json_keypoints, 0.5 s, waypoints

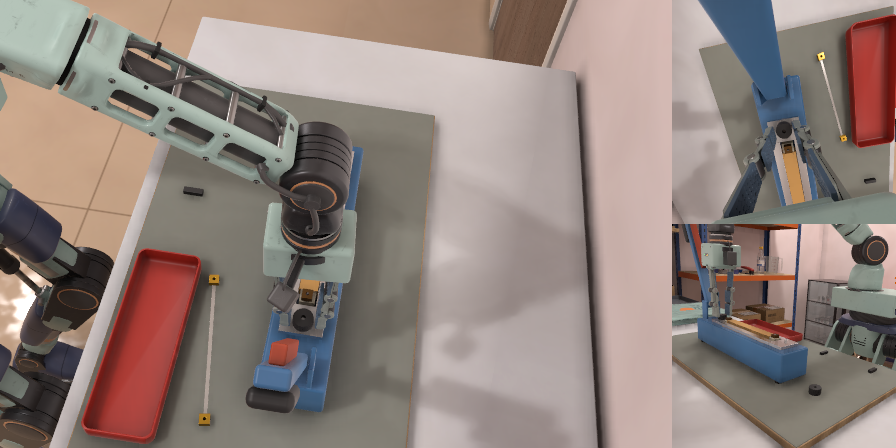R 593 -130 131, 0 0 -100, -100 -7 0, 31. Base. Camera 635 -595 988, -2 58 -82, 99 14 7
{"arm": {"points": [593.1, -129.6, 251.2, 618.0, -127.8, 131.1, 567.3, -131.6, 131.3]}, "base": [0.0, 0.0, 0.000]}

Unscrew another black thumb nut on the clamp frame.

{"arm": {"points": [592.4, -129.2, 253.7, 605.0, -151.5, 133.7, 578.9, -107.7, 133.6]}, "base": [-0.2, 0.0, 0.000]}
